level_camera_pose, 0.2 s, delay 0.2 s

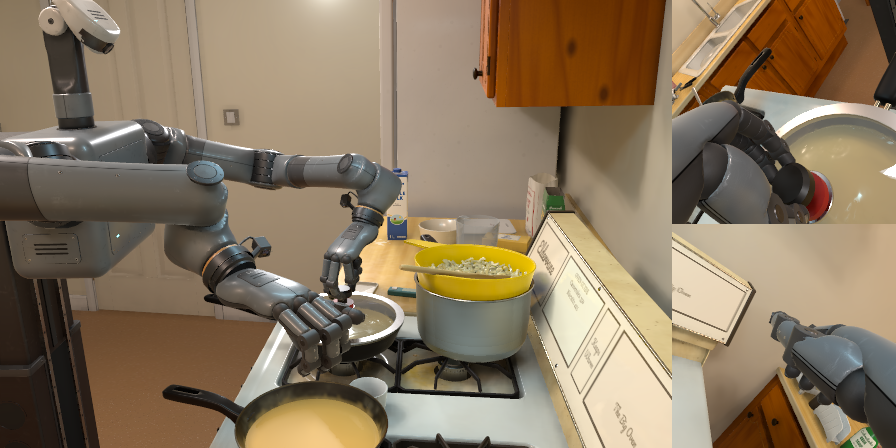R -40 343 599, 30 91 -27, 68 -41 -61, 0, tips 66 95 79, 27 81 104, 6 85 110, -16 79 105. L 1 455 1105, 1 100 0, 64 0 77, 31, tips 17 -23 123, 26 -73 124, 6 -68 124, -13 -42 57. Base. Camera 1507, -1 28 96, 100 3 0
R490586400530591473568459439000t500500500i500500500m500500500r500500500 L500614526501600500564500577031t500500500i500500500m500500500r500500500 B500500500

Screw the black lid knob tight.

L500614526500600500593500536015t500478494i499514497m500508497r500501501
